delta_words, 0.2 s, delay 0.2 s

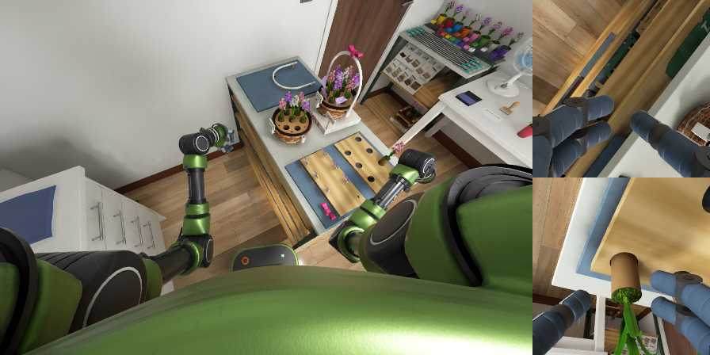R 613 702 363, 25 88 40, -85 0 53, 46, tips 0 -32 145, 12 31 147, -12 31 146. L -163 652 500, 20 91 36, 43 -41 80, 13, tips 0 16 145, 12 -14 146, -12 -15 146. Base. Camera 804, 0 89 45, 100 0 0

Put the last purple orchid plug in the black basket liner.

R right 13 down 25 away 25 open 1t500500500i500500500m500500500 L right 0 open 1t500501500i500500500m500500500 B500500500
